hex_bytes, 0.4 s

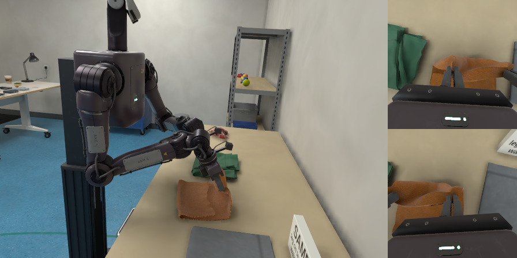R 132 498 895, 43 90 9, 21 0 -98, 4. L 120 493 1045, 50 86 3, 6 0 -100, 6. Base. Camera 1417, 2 29 96, 100 -6 0

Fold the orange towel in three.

63F7C07BE80F8A680EF9062B8087A080C8E67F7F6A800800800
